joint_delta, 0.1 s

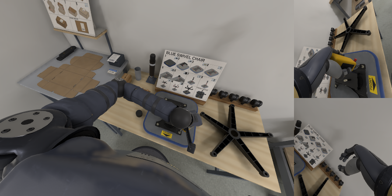R joints 65 87 -36 110 94 -61 6, 510 -384 533, 32 11 -94, 88 32 34, 17, tips 15 31 124, 23 62 125, 6 63 125, -10 40 66, -21 39 60. L joints 58 10 -89 120 26 -82 43, 351 -114 212, 17 10 -98, -51 86 0, 33, tips 27 -23 123, 19 -74 126, 3 -68 125, -12 -61 120, -28 -67 109. Torso joints 730. Base. Head 21 57. Camera 116 25 729, 51 20 -84, 36 -93 0

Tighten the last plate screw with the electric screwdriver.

R499502500501501501500501t500500500i500500500m500500500r500500500l500500500 L486475500500459436577486t495457481i501528491m502512495r500501500l500500500 B500500500 E499500
